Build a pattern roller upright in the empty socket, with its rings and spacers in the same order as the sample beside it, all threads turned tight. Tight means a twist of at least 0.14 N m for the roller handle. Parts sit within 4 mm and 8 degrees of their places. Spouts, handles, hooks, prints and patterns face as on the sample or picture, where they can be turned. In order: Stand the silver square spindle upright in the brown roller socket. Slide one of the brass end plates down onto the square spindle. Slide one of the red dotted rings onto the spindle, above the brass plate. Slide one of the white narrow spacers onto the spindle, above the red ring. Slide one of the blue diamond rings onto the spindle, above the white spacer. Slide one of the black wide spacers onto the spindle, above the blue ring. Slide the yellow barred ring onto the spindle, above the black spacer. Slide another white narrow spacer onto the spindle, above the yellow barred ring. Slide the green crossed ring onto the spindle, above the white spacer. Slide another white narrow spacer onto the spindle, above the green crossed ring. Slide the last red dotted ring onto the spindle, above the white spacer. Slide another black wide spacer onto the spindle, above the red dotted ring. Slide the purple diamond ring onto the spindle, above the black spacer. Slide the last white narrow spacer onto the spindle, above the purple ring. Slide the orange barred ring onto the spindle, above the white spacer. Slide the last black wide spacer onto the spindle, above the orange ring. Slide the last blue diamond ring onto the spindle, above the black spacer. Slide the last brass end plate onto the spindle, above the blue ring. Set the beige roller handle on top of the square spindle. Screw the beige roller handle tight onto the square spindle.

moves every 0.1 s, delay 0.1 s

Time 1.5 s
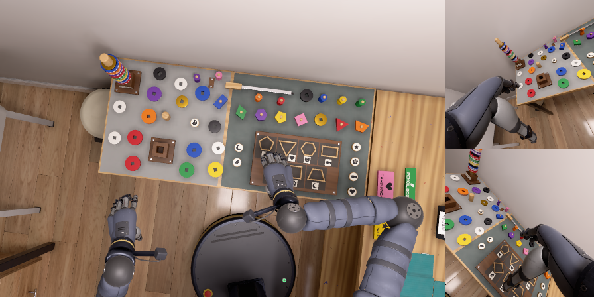C586 R534791251500600500482500598096t515488623i521606624m504606625r487607622l472604602e618758228 L438788220500600500518500402096t515512623i521394624m504394625r487393622l472396602e417793142

hold
B500500503
B500500510
B500500521
L499500499 B500500531
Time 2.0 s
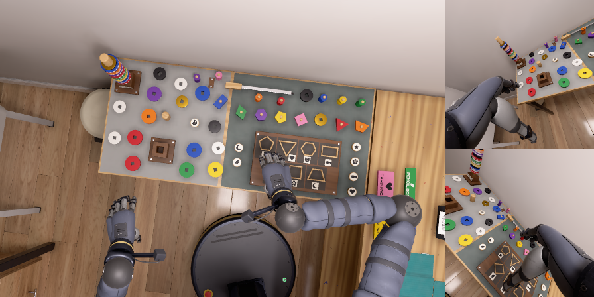C586 R530791252500600500479500598096t515488623i521606624m504606625r487607622l472604602e615758231 L435788218500600500521500402096t515512623i521394624m504394625r487393622l472396602e416793139

B500500541
R498500499 B500500549
L499500499 B500500557
B500500563
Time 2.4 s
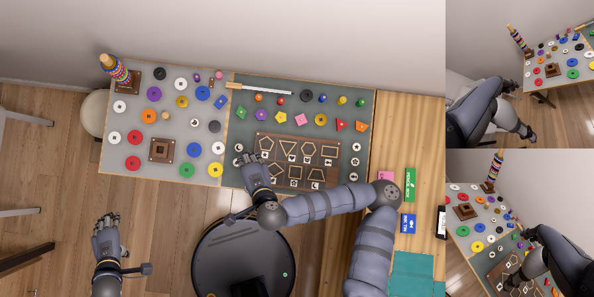C586 R513791251500600500465500594096t515488623i521606624m504606625r487607622l472604602e600759243 L424788203500600500535500406096t515512623i521394624m504394625r487393622l472396602e417793122

B500500569
R499499500 B500500573
B500500576
B500500578
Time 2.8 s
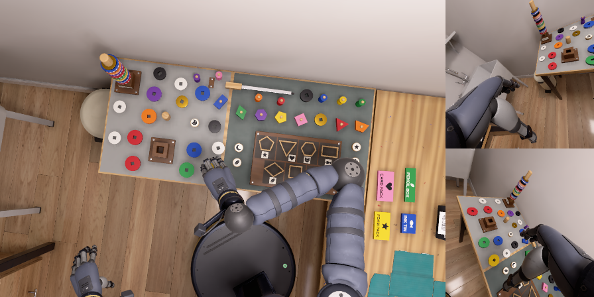C586 R487791244500600500445500584096t515488623i521606624m504606625r487607622l472604602e574759256 L411788178500600500555500416096t515512623i521394624m504394625r487393622l472396602e422793098

L500500499 B500500579
B500500579
B500500577
B500500573
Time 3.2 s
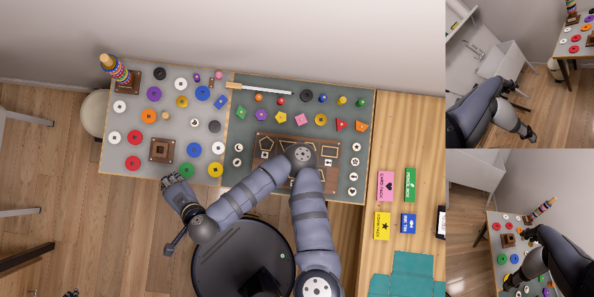C586 R462791231500600500427500568096t515488623i521606624m504606625r487607622l472604602e543759263 L404788149500600500573500432096t515512623i521394624m504394625r487393622l472396602e434793074

B500500568
R501500500 B500500562
B500500555
B500500547
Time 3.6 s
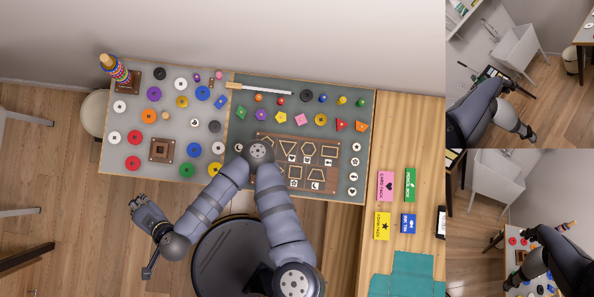C586 R444791217500600500415500552096t515488623i521606624m504606625r487607622l472604602e518759264 L403788124500600500585500448096t515512623i521394624m504394625r487393622l472396602e447793057

R501500501 L500500501 B500500538
B500500529
L500499502 B500500519
R501500501 B500500509
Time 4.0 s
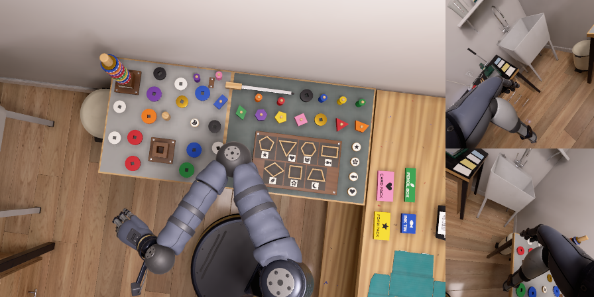C586 R436791208500600500410500544096t515488623i521606624m504606625r487607622l472604602e506759263 L404788113500600500590500456096t515512623i521394624m504394625r487393622l472396602e455793050

B504500502
L501500501 B514500500
B526500499
B537500499
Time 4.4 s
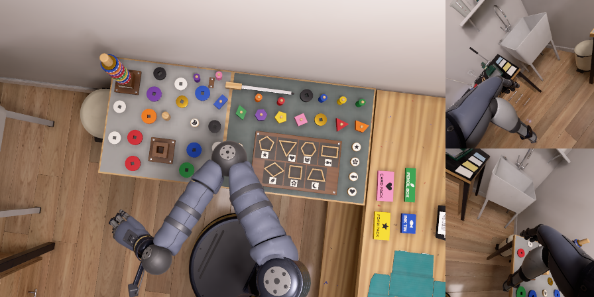C586 R433790210499600500410499544096t515488623i521606624m504606625r487607622l472604602e500759265 L401787115499600500590501456096t515512623i521394624m504394625r487393622l472396602e449793052

B547500500
B555500500
B560500500
R500500501 B563500500
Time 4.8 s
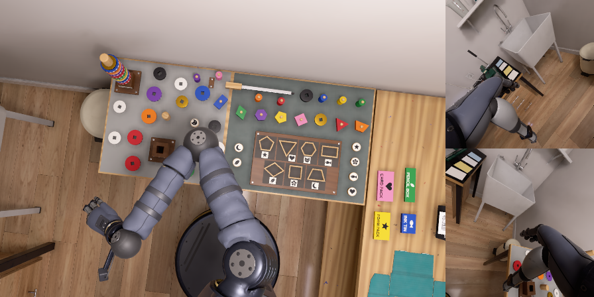C586 R410791221500600500410500544096t515488623i521606624m504606625r487607622l472604602e479759275 L378788126500600500590500456096t515512623i521394624m504394625r487393622l472396602e428793062

B563500501
B560500500
B556500500
B549500500
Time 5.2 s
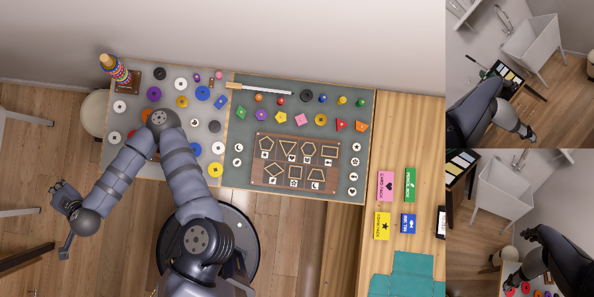C586 R386791233500600500410500544096t515488623i521606624m504606625r487607622l472604602e455758287 L354788137500600500590500456096t515512623i521394624m504394625r487393622l472396602e404793074

B540500500
B529500500
B517500500
hold
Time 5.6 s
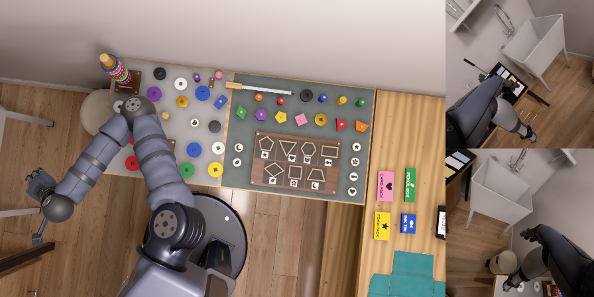C586 R373791239500600500410501544096t515488623i521606624m504606625r487607622l472604602e443758293 L341788144500600500590499456096t515512623i521394624m504394625r487393622l472396602e392793080

B500500494
B499500485
B500500474
L498501503 B500500465
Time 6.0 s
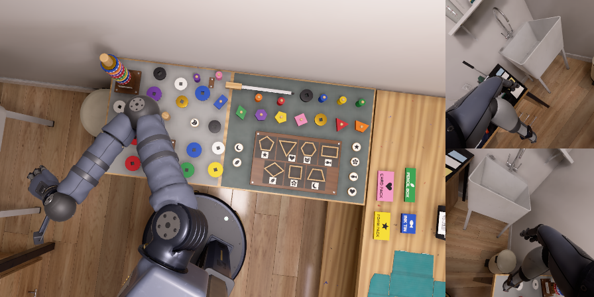C586 R378790242500600500412500547096t515488623i521606624m504606625r487607622l472604602e448758294 L342788148500600500588500453096t515512623i521394624m504394625r487393622l472396602e389793083

B500500457
R501500501 B500500449
B500500442
R502499500 L502499500 B500500436
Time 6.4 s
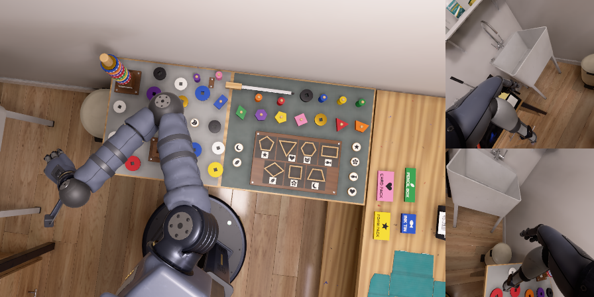C586 R390791255500600500420500560096t515488623i521606624m504606625r487607622l472604602e468758295 L340788167500600500580500440096t515512623i521394624m504394625r487393622l472396602e377793096

R501500501 B500500431
B500500426
L500500501 B500500423
B500500421
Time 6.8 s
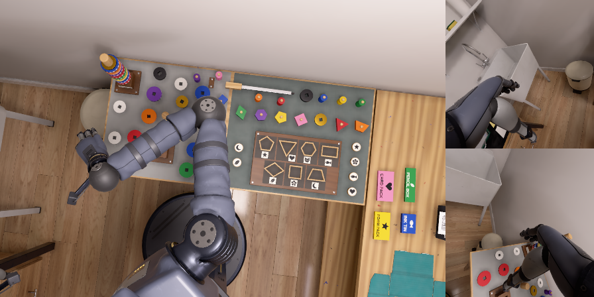C586 R413791270500600500436500577096t515488623i521606624m504606625r487607622l472604602e498758291 L344788196500600500564500423096t515512623i521394624m504394625r487393622l472396602e364793117

B500500421
B500500421
B500500422
B500500424
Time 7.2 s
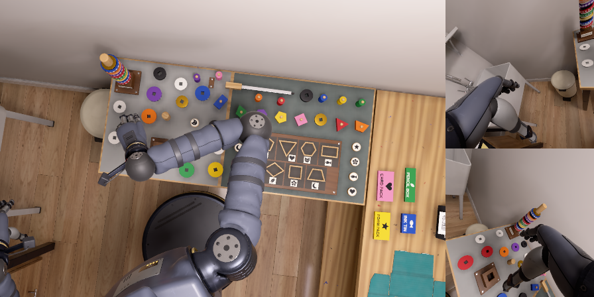C586 R440791279500600500456500590096t515488623i521606624m504606625r487607622l472604602e528758279 L355788224500600500544500410096t515512623i521394624m504394625r487393622l472396602e356793143

B500500429
B500500434
B500500440
B500500446
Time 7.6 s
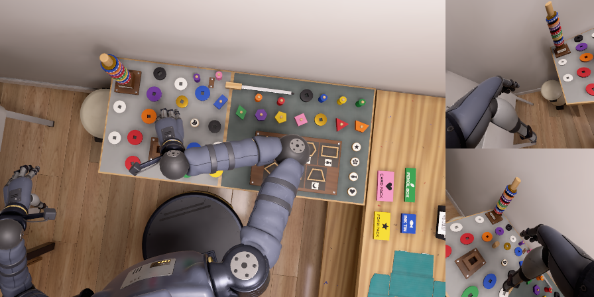C586 R464791282500600500475500597096t515488623i521606624m504606625r487607622l472604602e550758264 L370788245500600500525500403096t515512623i521394624m504394625r487393622l472396602e354793166

L499500499 B500500454
R499500500 B500500462
B500500471
B500500480
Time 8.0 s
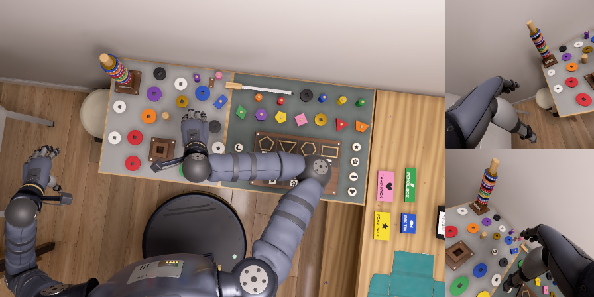C586 R478791281500600500487500599096t515488623i521606624m504606625r487607622l472604602e561758253 L381788256500600500513500401096t515512623i521394624m504394625r487393622l472396602e355793179

L499500499 B500500489
R498500500
hold
hold
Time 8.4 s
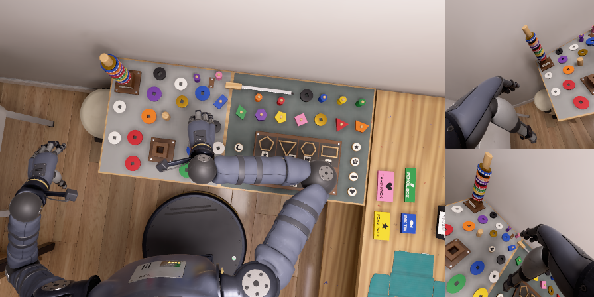C586 R480791281500600500489500599096t515488623i521606624m504606625r487607622l472604602e563759251 L382788258500600500511500401096t515512623i521394624m504394625r487393622l472396602e355793181

hold
hold
hold
R500504500e500504500 L500504500e500504500
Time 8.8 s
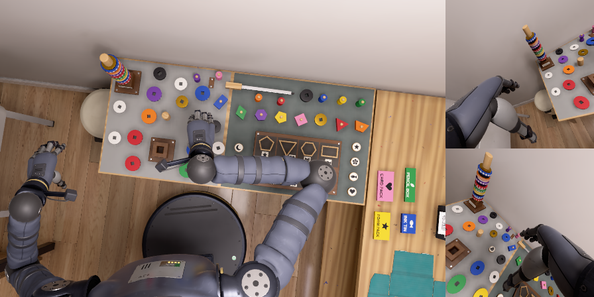C586 R480791281500600500489500599096t515488623i521606624m504606625r487607622l472604602e563759251 L382788257500600500511500401096t515512623i521394624m504394625r487393622l472396602e355793181

R500510500e500510500 L500510500e500510500
R500517500e500517500 L500517500e500517500
R500522500e500521499 L500522500e501521498
R500526500e500523499 L500525500e501522496
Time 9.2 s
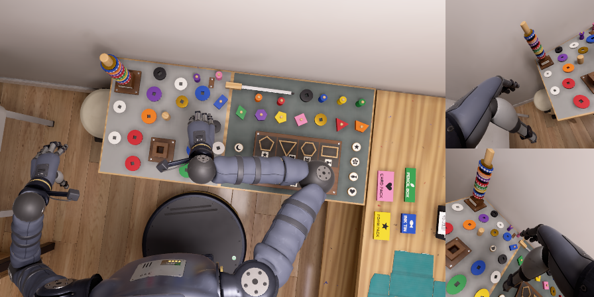C586 R480798281500600500489500599096t515488623i521606624m504606625r487607622l472604602e563765251 L382795257500600500511500401096t515512623i521394624m504394625r487393622l472396602e355799181

R500524500e500522499 L500524500e501521497
R500521500e500521499 L500521500e500520499
R500518500e500519500 L500518500e500519501
R500518500e500519500 L500518500e500519501
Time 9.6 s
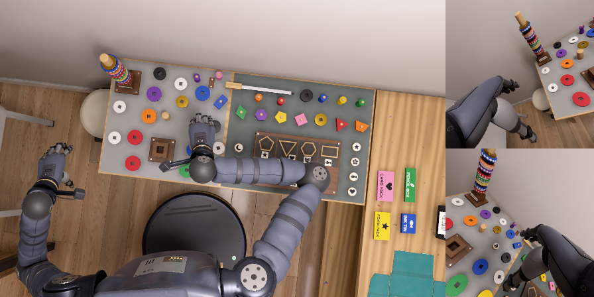C586 R480808281500600500489500599096t515488623i521606624m504606625r487607622l472604602e563775251 L382805257500600500511500401096t515512623i521394624m504394625r487393622l472396602e356808180

R500518500e500519500 L500518500e500519501
R500519499e500519500 L500520500e500519500
R500519499e500519500 L500520500e500520500
R500519500e500520500 L500519499e500520501
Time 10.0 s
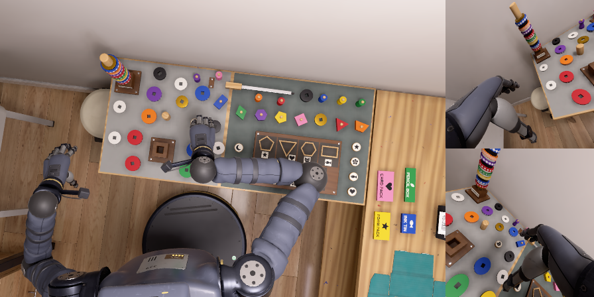C586 R480817281500600500489500599096t515488623i521606624m504606625r487607622l472604602e563783251 L382814258500600500511500401096t515512623i521394624m504394625r487393622l472396602e356817180

R501519500e500520500 L500518499e499520501
R500516500e500518501 L500516500e498519504
R500510500e499513502 L500510500e498514506
hold
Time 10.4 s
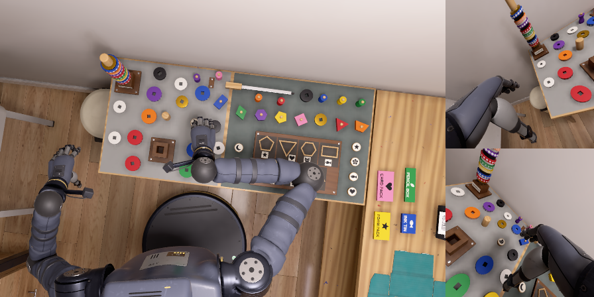C586 R480823281500600500489500599096t515488623i521606624m504606625r487607622l472604602e563791251 L382820257500600500511500401096t515512623i521394624m504394625r487393622l472396602e355825181

L500500500
hold
hold
hold
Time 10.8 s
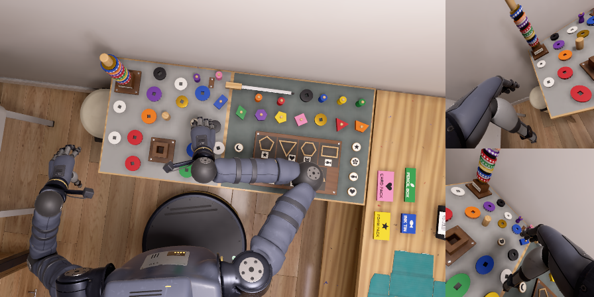C586 R480823281500600500489500599096t515488623i521606624m504606625r487607622l472604602e563791251 L382820257500600500511500401096t515512623i521394624m504394625r487393622l472396602e355825181

hold
Ri501500500r500495501
Rm501500500r500472499l501485506
Ri502500500m502500500r501440477l505454502
Rr502442452l507437477
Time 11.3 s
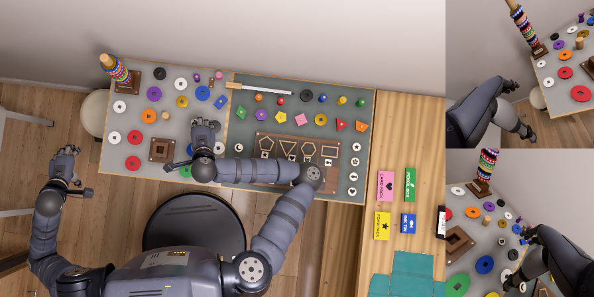C586 R480823281500600500489500599096t515488623i522605624m505606625r485572619l473584609e563791251 L382820257500600500511500401096t515512623i521394624m504394625r487393622l472396602e355825181

Rr505468448l506454454
Rl504483460
Rr500500489l501499481
Rl500501494
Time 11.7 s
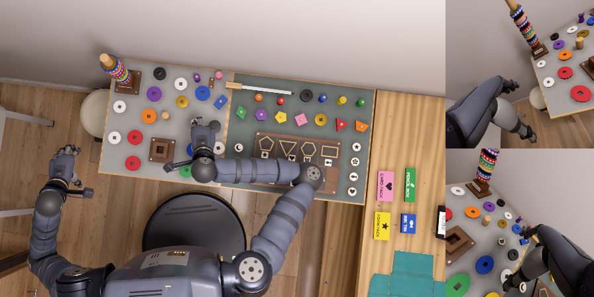C586 R480823281500600500489500599096t515488623i523606624m506606625r490540567l478539564e563791251 L382820257500600500511500401096t515512623i521394624m504394625r487393622l472396602e355825181

Rr500500499l501500496
Li499500500m500513500r500505501
Li496500500m500539491r500528499l501515506
Li495500500m501556468r501560478l505546502
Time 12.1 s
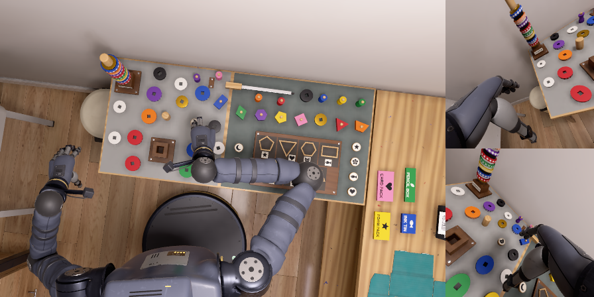C586 R480823281500600500489500599096t515488623i523606624m506606625r490540566l479539560e563791251 L382820257500600500511500401094t515512623i520394624m504411624r487403623l472399604e355825181

Li496500500m502545454r502558452l507563477
Lm502522461r504533448l506546454
Lr502507467l503517460
Ll501500479
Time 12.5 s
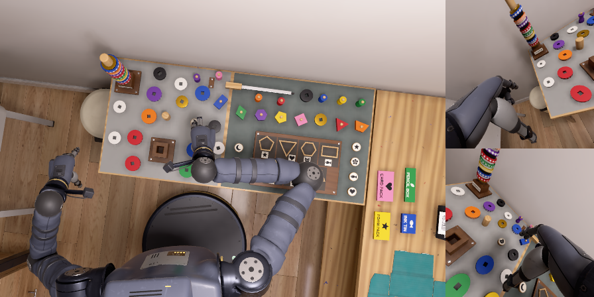C586 R480823281500600500489500599096t515488623i523606624m506606625r490540566l479539560e563791251 L382820257500600500511500401072t515512623i516395624m506456576r490460568l478461564e355825181

Lm500500498r500500498
R502501503t500506501i500490501m500493500 Lr500500499l501500497
R508503509500501500500t500512501i500485501m500488500 Lm500500499
R515507517500502500500t500512501i501487500m500488500
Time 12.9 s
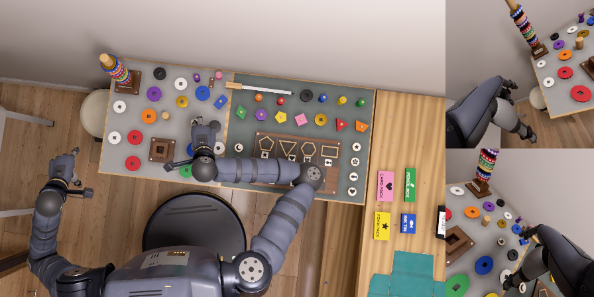C586 R482824284500600500490500600084t515497624i523593625m506597625r490540566l479539560e564791251 L382820257500600500511500401072t515512623i516395624m506456574r490460566l479461560e355825181

R522514526500503500500t500513500i501489500m500488500 Ll500500499
R527519532500504500500t500512500i500488500m500488500
R530521534500504500500t500513500i500487500m500488500
R531521534500504500500t500512500i500488500m500488500
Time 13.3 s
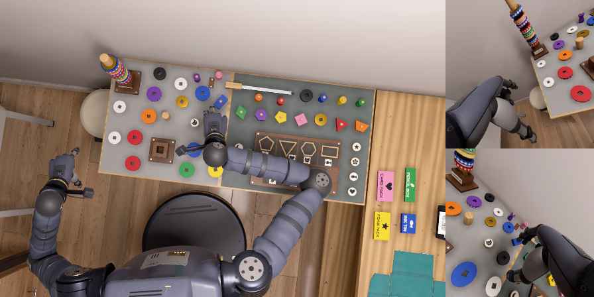C586 R494833298500600499496501600054t515512624i524578625m506582625r490540566l479539560e570791245 L382820257500600500511500401072t515512623i516395624m506456574r490460566l479461560e355825181

R531521534501505500500t500511500i500488500m501488500
R531521534501505500500t500510500i500489500m501488500e507498494
R531521534501505500500t500509500i500495500m500489500
R531521534501505500500t500508500i500497500m500495500
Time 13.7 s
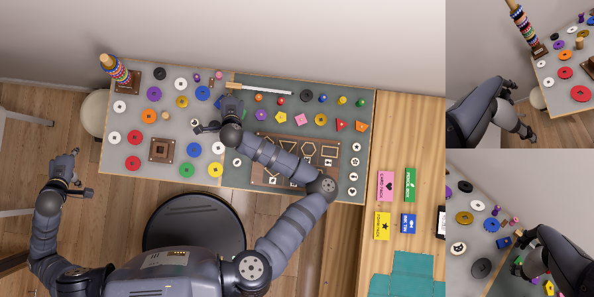C586 R506841312500600500502500600031t515522624i524567625m507569626r490540566l479539560e574791243 L382820257500600500511500401072t515512623i516395624m506456574r490460566l479461560e355825181

R530522534500504500500t500503500m500497500
R530520534500504500500t500499500
R529519534501504500500t500504499i500497499m500496499r500500499l500500499
R525518530501504500500t500501500i500499500m500499500r500500499
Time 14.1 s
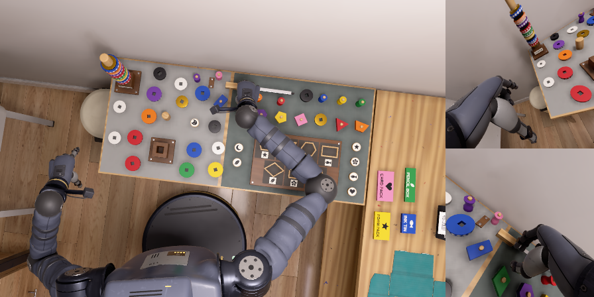C586 R519850327500600499509501600025t515526624i524566625m507566625r490540566l479539560e572792243 L382820257500600500511500401072t515512623i516395624m506456574r490460566l479461560e355825181

R518515523t500506499i500498499m500498499
R511510515t500500501i500501500m500501500r500500501l500500501
R505504507r500500501
hold
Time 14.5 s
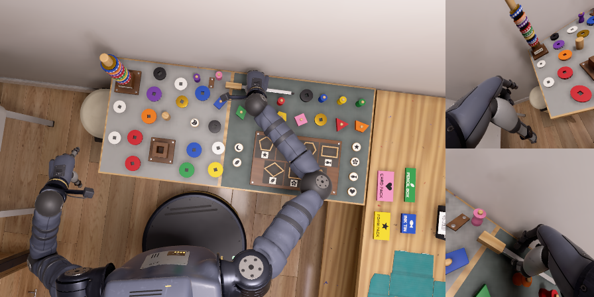C586 R525855334500600500511500599022t515528625i524565625m507565625r490540566l479539560e569794245 L382820258500600500511500401072t515512623i516395624m506456574r490460566l479461560e355825181

hold
Rt500500499
R500503499t500507499i500496500m500496500
R500510499500501500500
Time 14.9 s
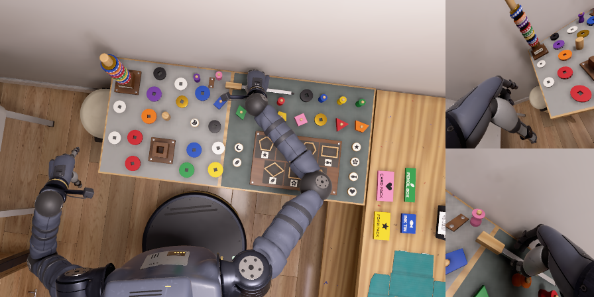C586 R525856334500600500511500599018t515531624i524563625m507564625r490540566l479539560e569794245 L382820257500600500511500401072t515512623i516395624m506456574r490460566l479461560e355825181

R500513499t500505500m500496500
R500510499t500503500i500496500m500496500e498501501
R499505500t500498500m500496500
Ri500496500m500495500
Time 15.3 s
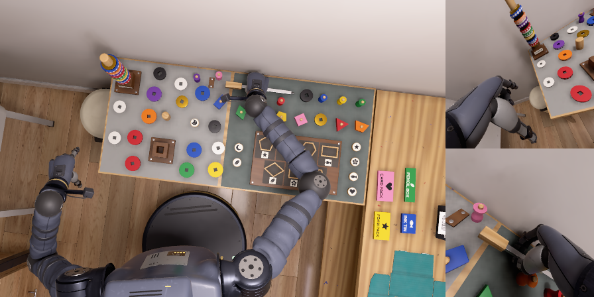C586 R525859334500600500512500599011t515534624i524560625m507559625r490540566l479539560e568795245 L382820257500600500511500401072t515512623i516395624m506456574r490460566l479461560e355825181

R500501500i500496500m499500500
Ri500496500m500501500
Ri500496500
Rt500503500i499500500m500498500l500500499
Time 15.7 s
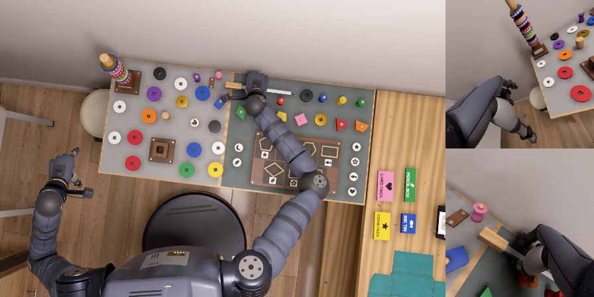C586 R525860334500600500511500599012t515531624i524556626m506559625r490540566l479539560e568795245 L382820257500600500511500401072t515512623i516395624m506456574r490460566l479461560e355825181

Rt501508498i499498499m500496499r500500498l500501498
Rt501513497i499497498m500494498r500500497l501500497
Ri499495498r500500497l501501497
R499497500501500499500t501514495i499493497m499494497r500500497
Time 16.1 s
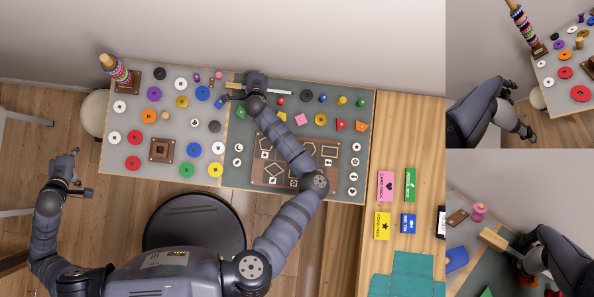C586 R525860334500600500511500599008t515534624i524557625m507557625r490540564l479539557e568795245 L382820257500600500511500401072t515512623i516395624m506456574r490460566l479461560e355825181

R498490498503498497500t501515495i498492497m499493497r500500497l501500498
R495482496505494494500t502516495i498491497m499491496r500500497l500500498
R489476492507492491500r500500497l500500498
R484474488508490489500r500500497l500500498
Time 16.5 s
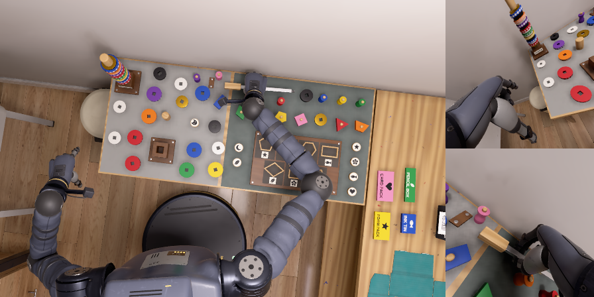C586 R523853333508599508504492600007t515534624i523556625m506556625r490540560l479540555e571793244 L382820258500600500511500401072t515512623i516395624m506456574r490460566l479461560e355825181

R479476486508489489500
R477479484509489489500m500493497r500501498l500501498
R475482482509490488500
R474484481509490488500e497499504
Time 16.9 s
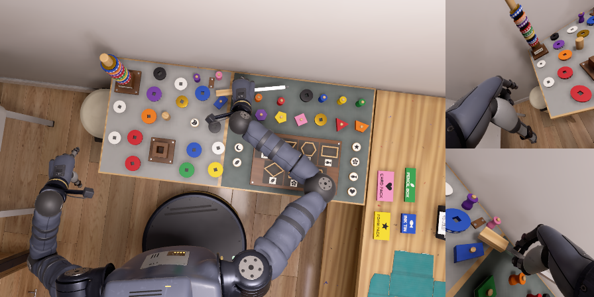C586 R514843326523594524485479597007t515534624i523556625m507556625r490541558l479541552e572793243 L382820258500600500511500401072t515512623i516395624m506456574r490460566l479461560e355825181

R472485480509489488500r499501499l500501499e496499505
R472486480508489488500e494501505
R471488479508489489500e492504505
R471489479509489489500t501516494m499492496r500501499e490505506
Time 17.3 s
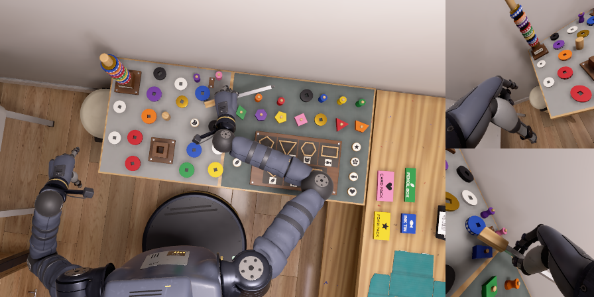C586 R502837318534585541465471589007t515534624i523556625m507556625r490542557l478542551e569793245 L382820258500600500511500401072t515512623i516395624m506456574r490460566l479461560e355825181

R471489478509490488500e488505507
R471489478509490488500e486505508
R471490478509489488500e486505508
R471491479509489488500e485505509
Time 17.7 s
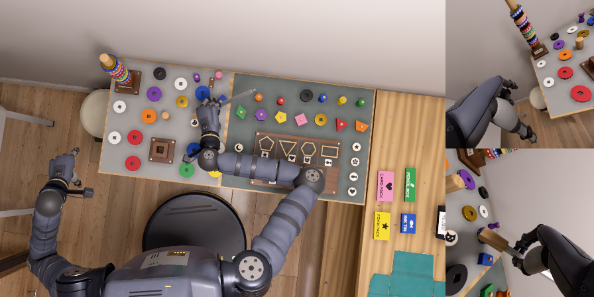C586 R489831308540571559446467577007t515534624i523556625m506556625r490542556l478542551e563795249 L382820257500600500511500401072t515512623i516395624m506456574r490460566l479461560e355825181

R471491478509489489500e483505509
R472491478508490489500e482505509
R472491478508490488500e481504510
R472492478509489488500e480503510
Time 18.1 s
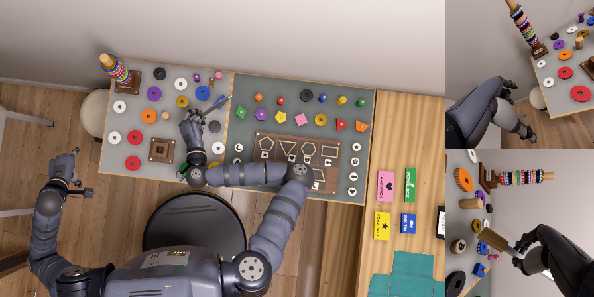C586 R477827299540555574428468562007t515534624i523556625m506556625r490542556l478542551e555798253 L382820257500600500511500401072t515512623i516395624m506456574r490460566l479461560e355825181

R472493478509489488500e479503509
R472494478509489488500e478503508
R473494478509489489500e478502508
R473495478509489489500e478501508
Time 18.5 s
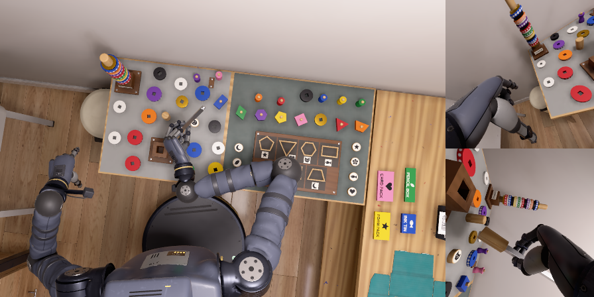C586 R463823288533534588413476542007t515534624i523556625m506556625r490542556l478542551e546799256 L382820257500600500511500401072t515512623i516395624m506456574r490460566l479461560e355825181

R474496478509490488500e477501508
R474498479509490488500e477501507
R475499480509489489500e479500506
R477501481508489489500e481499505
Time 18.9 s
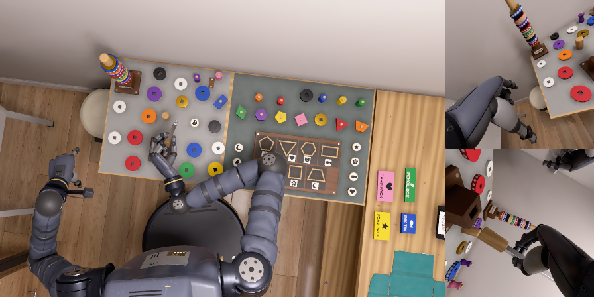C586 R451821279523516596404487525007t515534624i523556625m506556625r490542556l478542551e536799259 L382820257500600500511500401072t515512623i516395624m506456574r490460566l479461560e355825181

R480504482508490488500e482499504
R483506485508491490500e485499503
R487507489506492492500
R492506494504495495500
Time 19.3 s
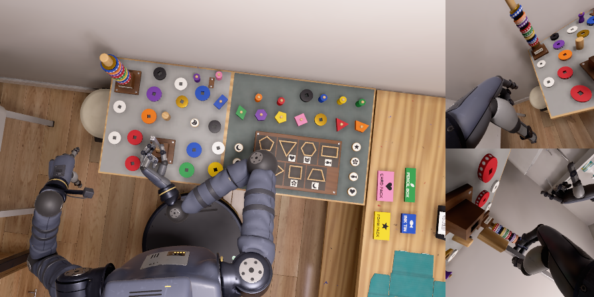C586 R444823273511503599401499511007t515534624i523556625m506556625r490542556l478542551e529799261 L382820257500600500511500401072t515512623i516395624m506456574r490460566l479461560e355825181

R498503498502498498500
hold
R500500500
R500500500
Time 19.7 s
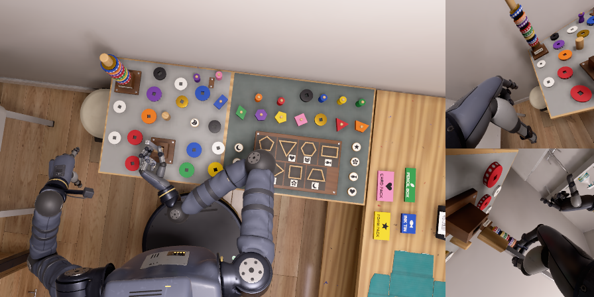C586 R443824273510501599401500510007t515534624i523556625m506556625r490542556l478542551e529799261 L382820257500600500511500401072t515512623i516395624m506456574r490460566l479461560e355825181

R500501500500499500500
R501503500502496499500
R501505500504495499500
R501507500
R500509500
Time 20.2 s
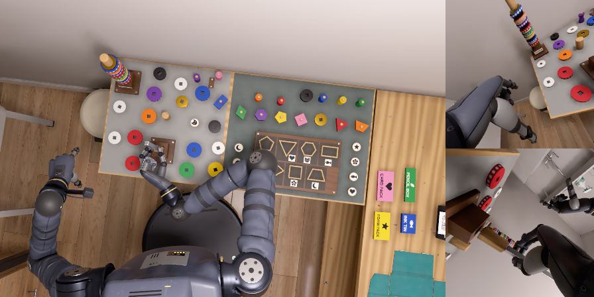C586 R444826273506498600400500506007t515534624i523556625m506556625r490542556l478542551e530799260 L382820257500600500511500401072t515512623i516395624m506456574r490460566l479461560e355825181

R500510500500499500500
R500508499
hold
hold
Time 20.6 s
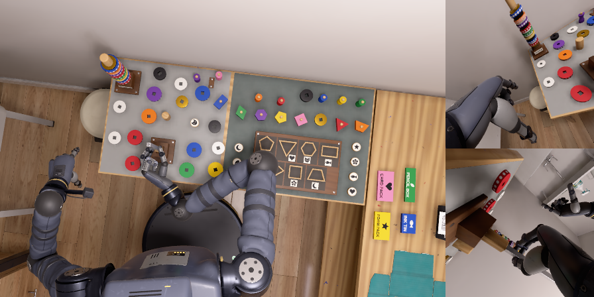C586 R443829273505498600400500505007t515534624i523556625m506556625r490542556l478542551e531800260 L382820257500600500511500401072t515512623i516395624m506456574r490460566l479461560e355825181

hold
R500508500499501499500e496502500
R500516501499502498500e494506498
R500518500e496508496
